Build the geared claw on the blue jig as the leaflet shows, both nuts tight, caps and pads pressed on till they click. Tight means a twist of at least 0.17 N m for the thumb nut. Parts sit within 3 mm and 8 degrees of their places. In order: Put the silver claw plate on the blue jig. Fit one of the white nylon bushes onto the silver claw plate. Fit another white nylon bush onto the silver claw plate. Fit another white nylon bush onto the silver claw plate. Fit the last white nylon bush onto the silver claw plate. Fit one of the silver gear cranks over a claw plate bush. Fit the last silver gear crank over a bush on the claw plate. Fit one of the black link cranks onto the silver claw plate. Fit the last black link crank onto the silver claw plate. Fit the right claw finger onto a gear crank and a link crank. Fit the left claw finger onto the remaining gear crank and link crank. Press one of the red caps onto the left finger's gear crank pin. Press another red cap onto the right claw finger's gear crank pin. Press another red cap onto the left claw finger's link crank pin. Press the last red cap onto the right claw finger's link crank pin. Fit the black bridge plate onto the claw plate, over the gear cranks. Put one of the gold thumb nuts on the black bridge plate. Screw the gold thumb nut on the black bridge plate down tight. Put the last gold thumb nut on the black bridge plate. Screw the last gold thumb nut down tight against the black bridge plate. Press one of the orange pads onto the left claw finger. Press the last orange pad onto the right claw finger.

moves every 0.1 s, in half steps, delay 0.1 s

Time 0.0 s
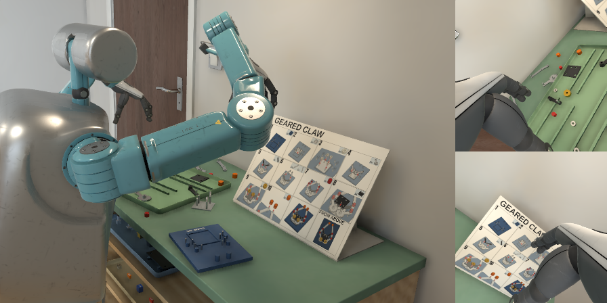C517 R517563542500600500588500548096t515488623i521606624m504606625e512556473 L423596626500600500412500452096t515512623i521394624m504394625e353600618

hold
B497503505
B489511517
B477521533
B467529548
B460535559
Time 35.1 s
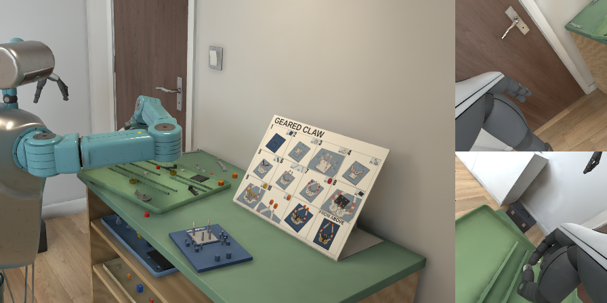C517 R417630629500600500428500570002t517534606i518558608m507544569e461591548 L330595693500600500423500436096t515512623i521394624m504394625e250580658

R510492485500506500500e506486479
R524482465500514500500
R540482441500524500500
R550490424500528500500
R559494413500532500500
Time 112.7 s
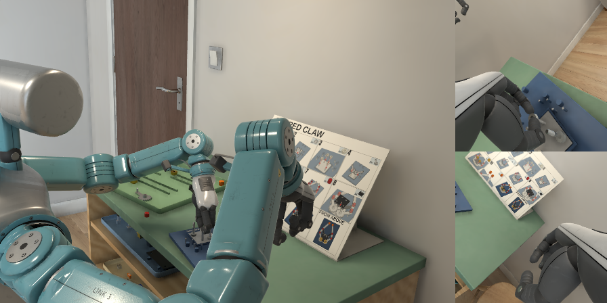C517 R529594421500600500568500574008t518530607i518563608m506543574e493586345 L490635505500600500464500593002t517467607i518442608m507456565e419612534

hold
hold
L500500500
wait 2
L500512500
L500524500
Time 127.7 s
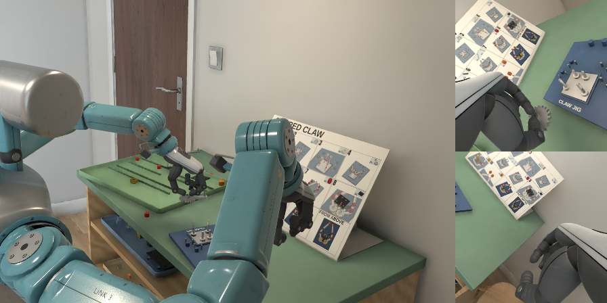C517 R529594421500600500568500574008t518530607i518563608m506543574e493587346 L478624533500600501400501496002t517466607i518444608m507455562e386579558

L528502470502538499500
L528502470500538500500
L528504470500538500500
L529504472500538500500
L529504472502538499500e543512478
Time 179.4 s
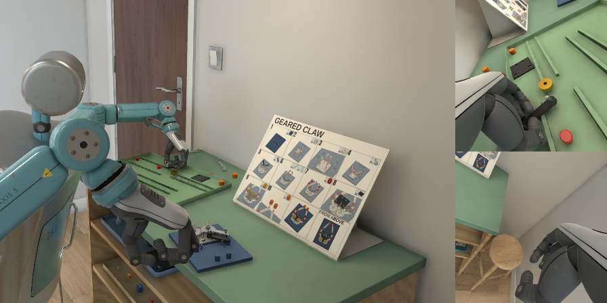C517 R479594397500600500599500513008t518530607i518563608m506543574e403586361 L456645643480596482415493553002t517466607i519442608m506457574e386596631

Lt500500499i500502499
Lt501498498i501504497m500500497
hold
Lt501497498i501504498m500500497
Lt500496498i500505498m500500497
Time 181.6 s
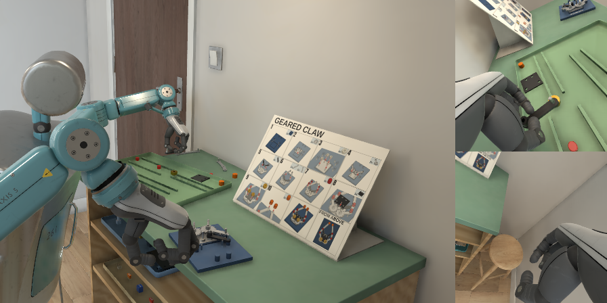C517 R479594397500600500599500513008t518530607i518563608m506543574e403586361 L456630643480596482415493553002t518466606i518443608m506456563e388595631

L508484459500498498500
L515482432502496499500
L520486412502494499500
L523494399500494498500e484506498
L525496393500494498500e488510499
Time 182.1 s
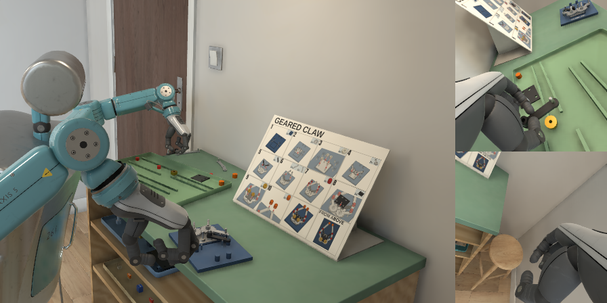C517 R479594397500600500599500513008t518530607i518563608m506543574e403586361 L459627630481597483414492550002t518466606i518443608m506456563e384595631

L526498389500494498500
L526498389501494496500
L526502389500494498500
L528500389500494498500
L526500387502494499500
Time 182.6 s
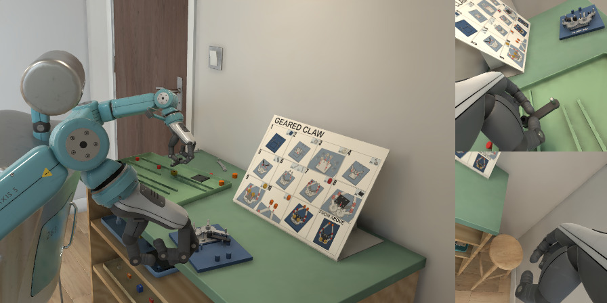C517 R479594397500600500599500513008t518530607i518563608m506543574e403586361 L466626602484597484411493545002t518466606i518443608m506456563e385595631

L524500388503494497500
L526500389501494496500
L526500389500492498500
L526500389500492498500
L524500388500494498500
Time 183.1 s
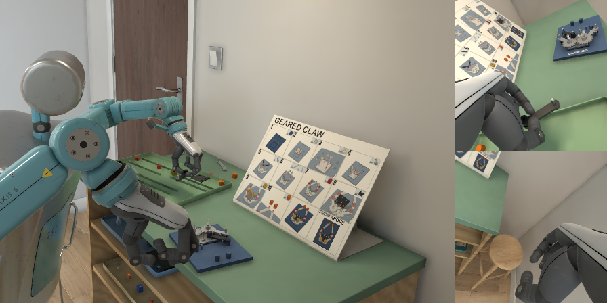C517 R479594397500600500599500513008t518530607i518563608m506543574e403586361 L473626573486598486409493540001t518466606i518443608m506456563e401593631

L524500388500494498500e603490474
L526498389501494496500e609482461
L526498389501494496500
L526500389500492498500
L525502391500492498500
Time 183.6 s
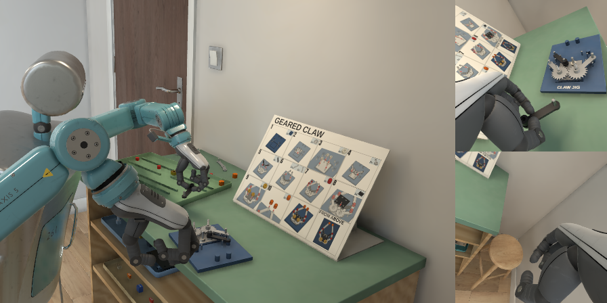C517 R479594397500600500599500513008t518530607i518563608m506543574e404586361 L480626543489599487407494535001t518466606i518443608m506456563e429590623

L525502391502494499500
L526504389503494497500e591480409
L525508391501494496500
L521516402501494496500
L519528418500494498500
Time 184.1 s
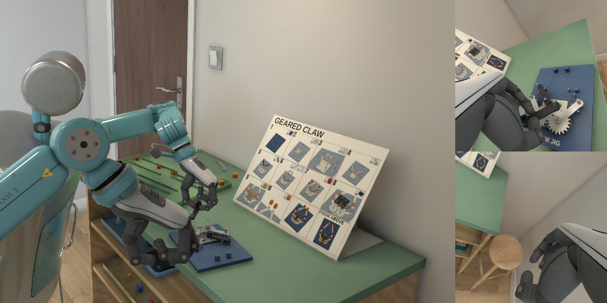C517 R479594397500600500599500513008t518530607i518563608m506543574e404586361 L487627515491599488404495529001t518466606i518443608m506456563e454586600

L513538450
L505538479
L501526496
hold
hold
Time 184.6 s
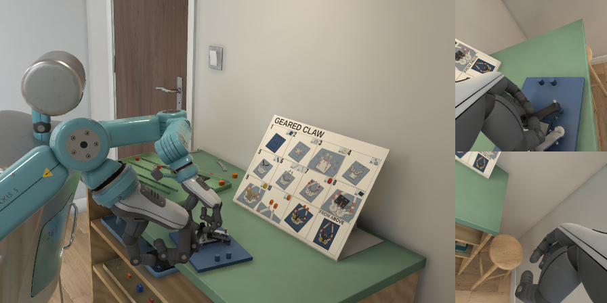C517 R479594397500600500599500513008t518530607i518563608m506543574e404586361 L489635503492599489404496527001t518466606i518443608m506456563e461590588

hold
hold
L500498502496498501500
L500496502489498501500
L501494502483496504500
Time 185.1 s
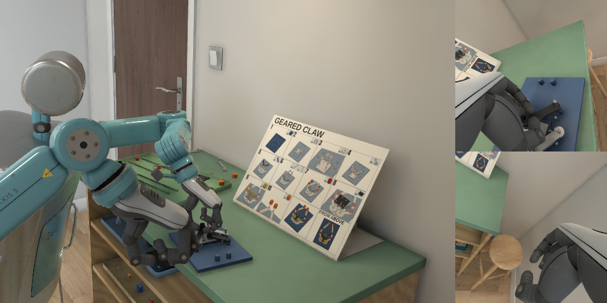C517 R479594396500600500599500513008t518530607i518563608m506543574e404586361 L489635503492599486403496526001t518466606i518443608m506456563e461590589

L501494502478496505500
L501494502476496506500
L501492502478498505500
L500494502483498504500
L500498502487498503500
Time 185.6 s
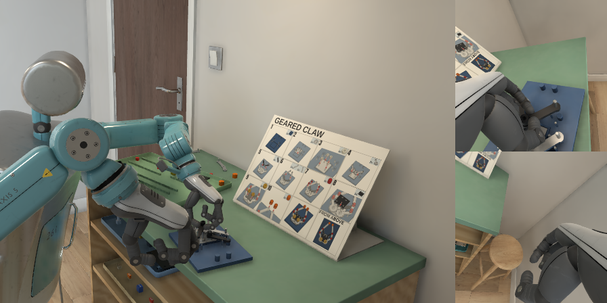C517 R479594397500600500599500513008t518530607i518563608m506543574e403586361 L490633503489594468403497524001t518466606i518443608m506456563e458595596

L500508500e494504509
L500516500498500501500
L500512500
L500506500
hold
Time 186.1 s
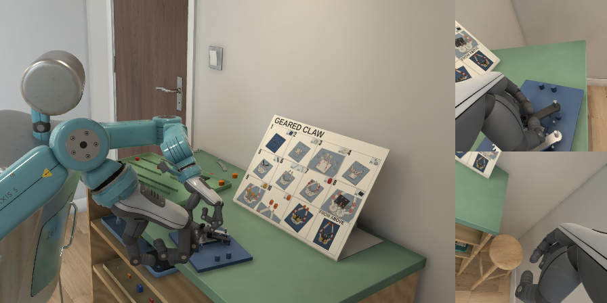C517 R479594397500600500599500513008t518530607i518563608m506543574e403586361 L489635503488592463403496523001t518466606i518443608m506456563e456597598

hold
L500502500496502501500
L502502500493502502500
L502502500493502502500
L500504500
L500508500
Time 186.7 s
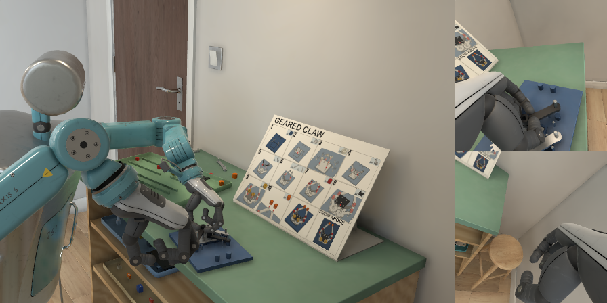C517 R479594397500600500599500513008t518530607i518563608m506543574e403586361 L490636502486591460403496525001t518466606i518443608m506456563e455598599

L500510500
L500508500
hold
hold
hold
L500504500500498500500
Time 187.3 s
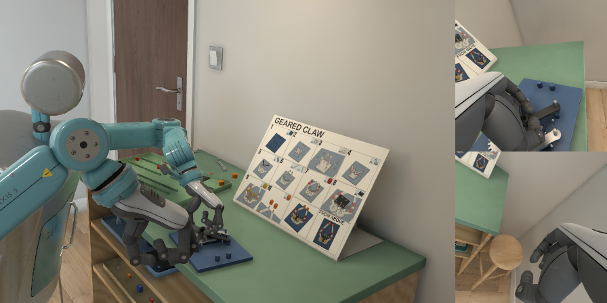C517 R479594397500600500599500513008t518530607i518563608m506543574e403586361 L489637502486591460403496525001t518466606i518443608m506456563e455599599

L500508500
L500512500
L500512500
hold
hold
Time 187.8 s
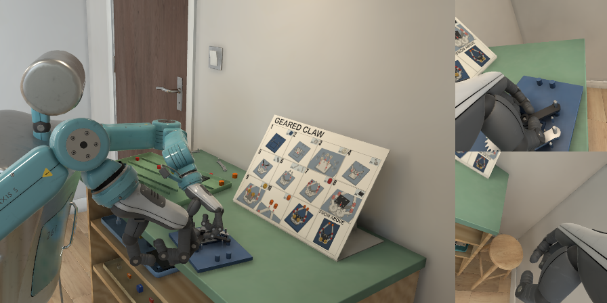C517 R479594397500600500599500513008t518530607i518563608m506543574e403586361 L489640502486591460403496524001t518466606i518443608m506456563e455600599

hold
L500508500
L500514500
L500514500
hold
hold
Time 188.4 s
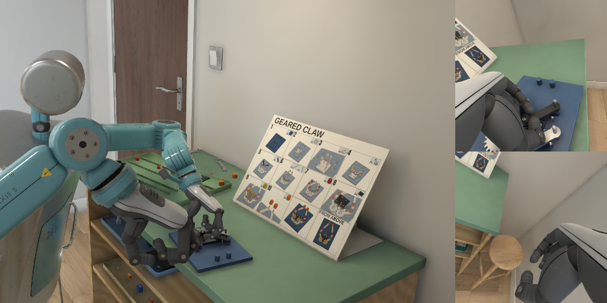C517 R479594397501600500599499513008t518530607i518563608m506543574e403586361 L490640502487591460403497524002t518466606i518444608m506455562e455601599

hold
hold
L498504500
L498498500
L498496500
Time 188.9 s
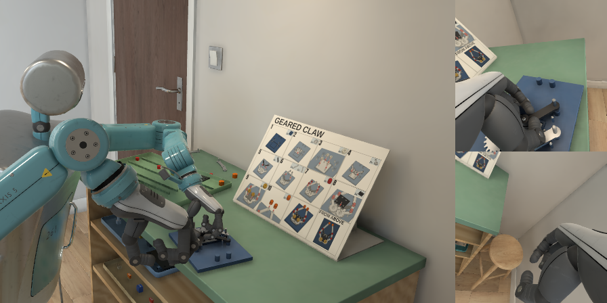C517 R479594397500600500599500513008t518530607i518563608m506543574e403586361 L490640502487591460403497524002t518466606i518444608m506455562e455601599

Lt499496498i501505497
Lm500499500
hold
hold
L500504500
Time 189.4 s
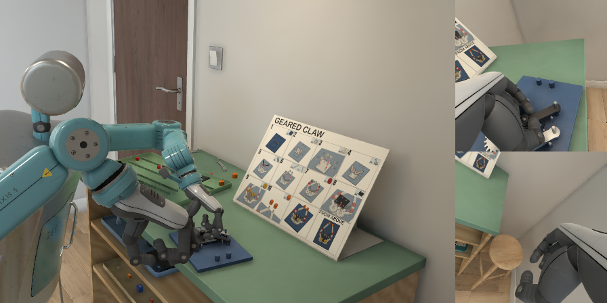C517 R479594397500600500599500513008t518530607i518563608m506543574e403586361 L489640502486591460403496524002t517466607i518444608m506455563e455601599

L500506500
L500510500
L500512502t500495497
L500512502
L500512502501502502500
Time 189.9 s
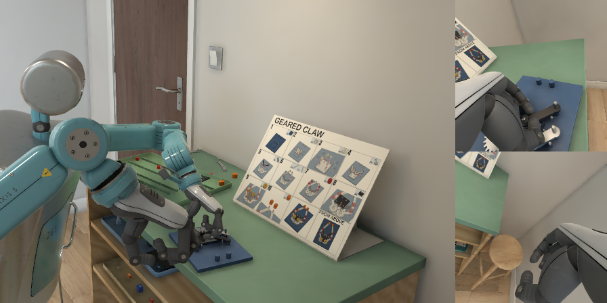C517 R479594397501600500599499513008t518530607i518563608m506543574e403586361 L489640502487591460403497524002t517466607i519444608m506454562e455601599

hold
hold
hold
hold
L500502502
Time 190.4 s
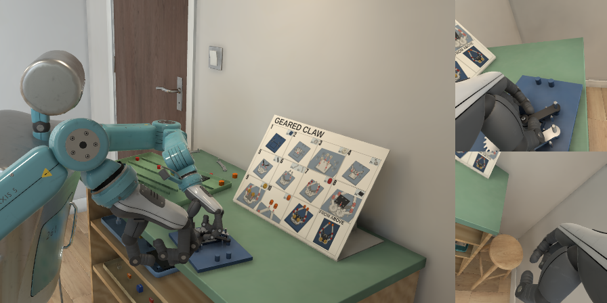C517 R479594396500600500599500513008t518530607i518563608m506543574e403586361 L490640502487591461403497525002t517466607i519444608m506454562e455601599

L500496502
L500494500
hold
hold
hold
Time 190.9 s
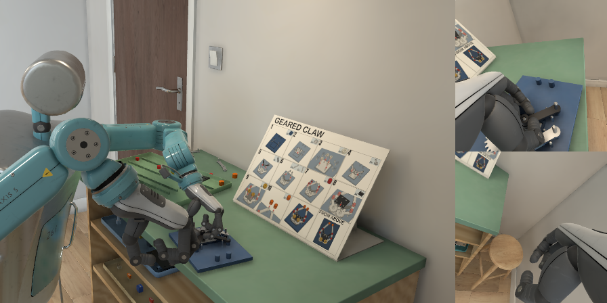C517 R479594397500600500599500513008t518530607i518563608m506543574e403586361 L489640502486591461403496525002t517466607i518444608m506454563e455601599

L500502500498496500500
L500504500500494500500
L500508500500494500500
L500512500e502500500
L500512502
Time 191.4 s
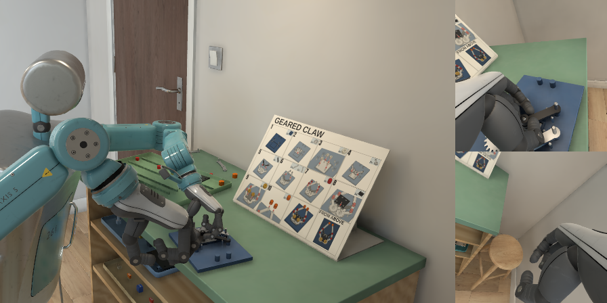C517 R479594397500600500599500513008t518530607i518563608m506543574e403586361 L490640502487591460403496522002t517466607i519444608m506454563e455601599

L500512502
hold
hold
L500504500
L500496502
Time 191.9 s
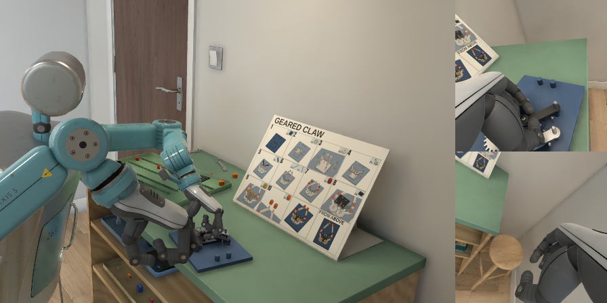C517 R479594396500600500599500513008t518530607i518563608m506543574e404587361 L490640502488591460402497522002t517466607i519444608m506454562e455601599

hold
Lt501496498i501504498
hold
hold
L500506500
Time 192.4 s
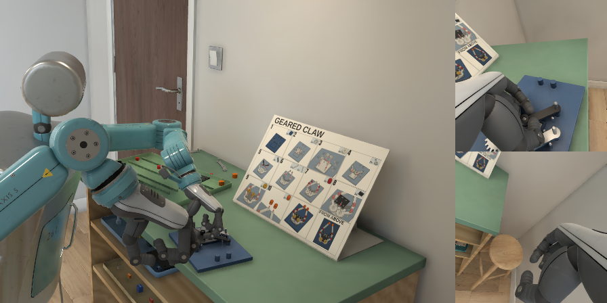C517 R479594397500600500599500513008t518530607i518563608m506543574e404587361 L490640502487591460402496522002t517466607i519444608m506454563e455600599

L500514500t501495497i501505498
hold
L498512500
hold
hold
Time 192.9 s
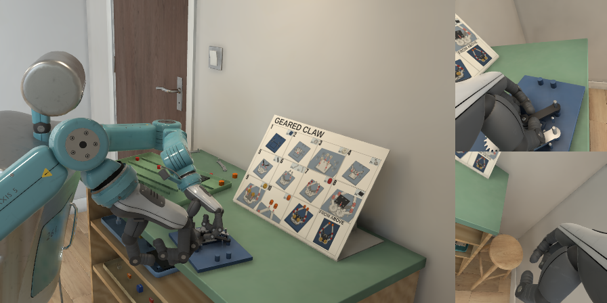C517 R479594397501600500599499513008t518530607i518563608m506543574e404587361 L490640502488591460402497522002t518466607i519444608m506454562e455601599

L498506500506500501500
L498500500513500499500
L499498498521500497500
L499496496528502495500
L499496496531502491500
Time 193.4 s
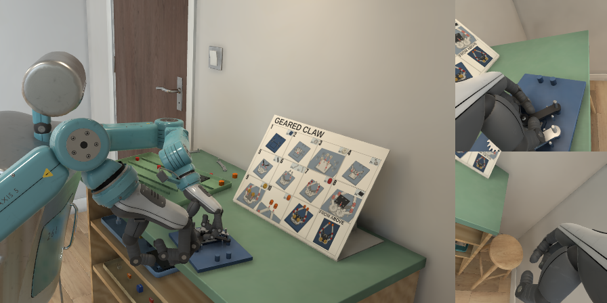C517 R479594397500600500599500513008t518530607i518563608m506543574e404587361 L490640502490595470402496521002t517466606i519444609m506454563e458598596

L499498498529502491500
L499502498520502495500
L500506498
L500506500
L500506500
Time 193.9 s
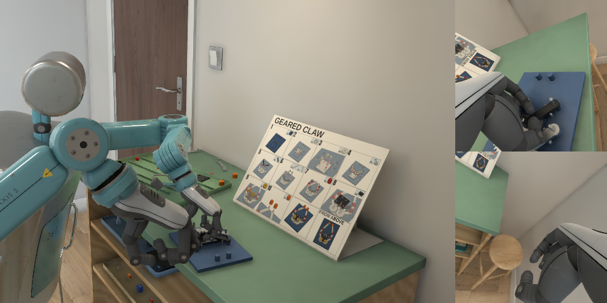C517 R479594397500600500599500513008t518530607i518563608m506543574e404587361 L490640503494599487403497522002t517466606i519444609m506454563e462594588

L500504500
L500504500
hold
hold
Lt500496498i500504498
Lt500499499i500502499
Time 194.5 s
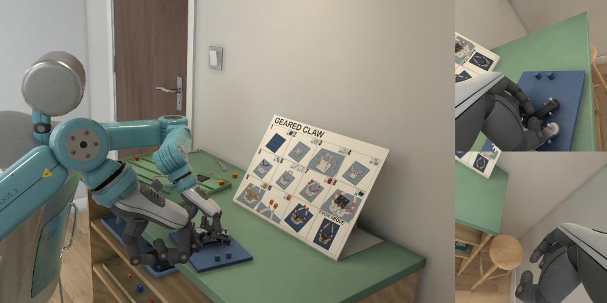C517 R479594397500600500599500513008t518530607i518563608m506543574e404587361 L490641503494599487403497522002t517466606i519444609m506454563e462594588

Lt500501500i500499500
Lt500502500
L500500500t500503500i500497500
Lt500503500i500497500
Lt500503500i499494500m500501504
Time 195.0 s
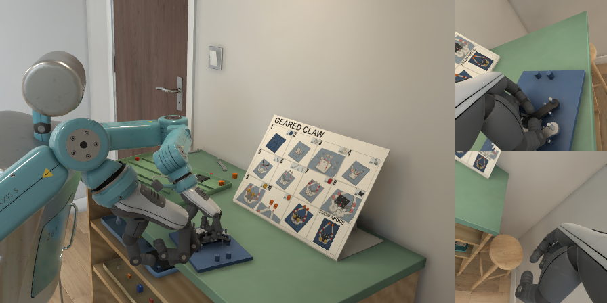C517 R479594397500600500599500513008t518530607i518563608m506543574e404587361 L490641503494599487403497522004t517468606i519442608m506454563e462594588

Lt500501500m500502507
L500496500t500499500i499497499m500502507e498490500
L500478500m500501507
L500456502
L502436515500498500500
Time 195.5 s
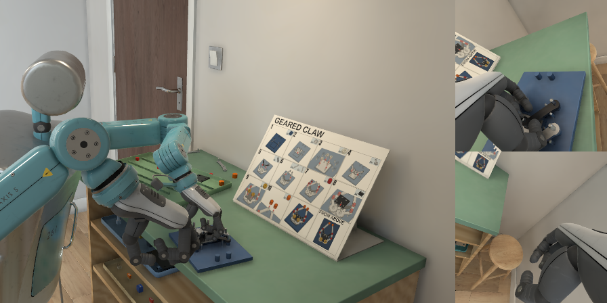C517 R479594397501600500599499513008t518530607i518563608m506543574e403586361 L490639503494599487403497522007t517469606i518437608m506457571e462592588

L503428536502494500500m500499502
L504440567504492501500
L505460594504490501500m500500501e456480569
L510480610502488500500e443490580
L509490614504488499500
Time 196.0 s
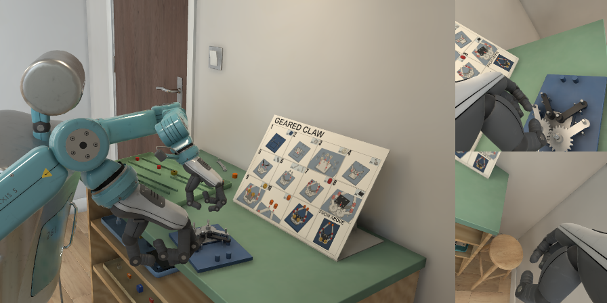C517 R479594396500600500599500513008t518530607i518563608m506543574e403586361 L490625515494599489402496517007t517469606i518437608m506456574e456585598

L507496611504490499500
L507500611504490501500
L509502612504490501500
L509500614504488501500
L509500614504488499500
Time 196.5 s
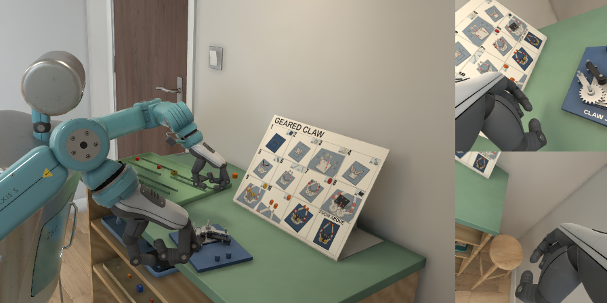C517 R479594397500600500599500513008t518530607i518563608m506543574e403586361 L492623542496599490400496508007t517469606i518437608m506457574e438588617

L509500614504488499500
L509500612504490501500
L507500611504490501500
L507500613504488499500
L509500614502488499500
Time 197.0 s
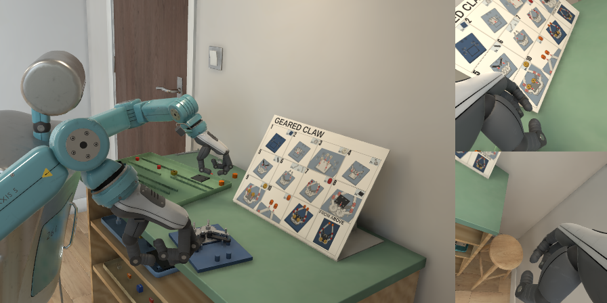C517 R479594397500600500599500513008t518530607i518563608m506543574e403586361 L495623575496600493400496497007t517469606i518437608m506457574e420591627

L509500612502488499500
L509500612504488499500
L507500611504490499500
L507500613504490499500
L509500614504488499500
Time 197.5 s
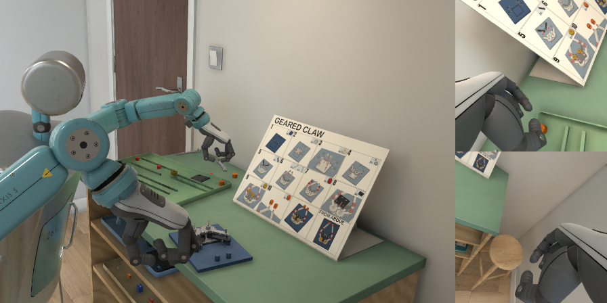C517 R479594397500600500599500513008t518530607i518563608m506543574e403586361 L497623604498600495401497487007t517469606i518437608m506457574e408593630

L509500612504488499500
L509500612502488499500
L507502611502488499500
L507502611504490499500
L508504609504490499500
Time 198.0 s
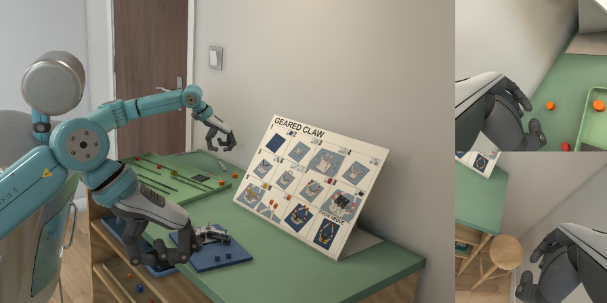C517 R479594397500600500599500513008t518530607i518563608m506543574e403586361 L499623634499600497403498477007t517469606i518437608m506457574e406593631

L509508603505490497500e521494497
L508512591505490497500e521494497
L505518563504492499500e517494498
L503524536e509504496
L502516515e502502500
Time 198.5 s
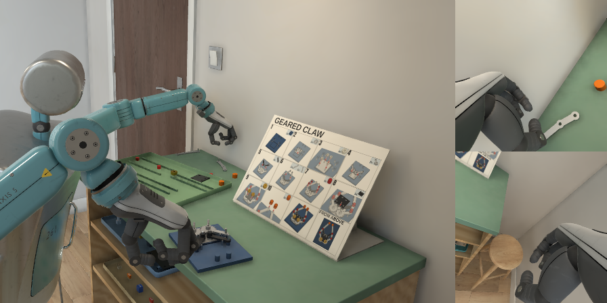C517 R479595397500600500599500513008t518530607i518563608m506543574e403586361 L501626659500600499405500469007t517469606i518437608m506457574e411592629

hold
hold
hold
hold
L502520499t500503500i499498500
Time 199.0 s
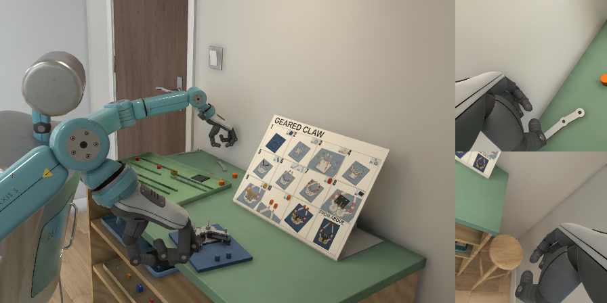C517 R479594397500600500599500513008t518530607i518563608m506543574e404587361 L501628661500600500405500468007t517469606i518437608m506457574e411593629

L503540497
L502552499i500498500
L500552498
L500552500
L500552500
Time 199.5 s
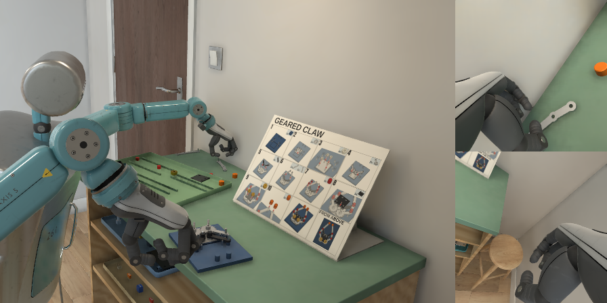C517 R479594397500600500599500513008t518530607i518563608m506543574e404587361 L501639660500600500405500468011t517472606i518434608m506457574e411594630

L500544500
L500534500
L502518500
hold
hold
